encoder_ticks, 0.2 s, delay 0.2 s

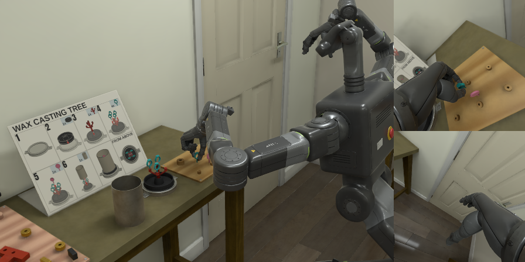R joints 156 79 -91 115 -78 105 -143, 346 -367 281, 0 0 -100, 100 0 0, 96, tips 15 -12 123, 21 106 124, 4 106 125, -13 107 122, -28 104 102. L joints 90 71 -74 120 65 -72 47, 493 288 31, 0 0 -100, -100 8 0, 5, tips 15 -33 124, 15 -61 125, 6 -44 74, -10 -41 66, -22 -39 59. Torso joints 192. Base. Camera -438 1416 787, 58 -70 -41, -78 -62 -4
3817,2951,1014,3357,1156,3246,423,96,15,-12,123,21,106,124,4,106,125,-13,107,122,-28,104,102,3073,2852,1204,3416,2788,1232,2582,5,15,-33,124,15,-61,125,6,-44,74,-10,-41,66,-22,-39,59,192,0,0,2048

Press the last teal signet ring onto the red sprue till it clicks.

3817,2951,1014,3357,1156,3246,423,96,15,-12,123,21,106,124,4,106,125,-13,107,122,-28,104,102,3073,2852,1204,3416,2788,1232,2582,0,15,-39,124,16,-55,125,6,-44,74,-10,-41,66,-21,-39,59,192,0,0,2048
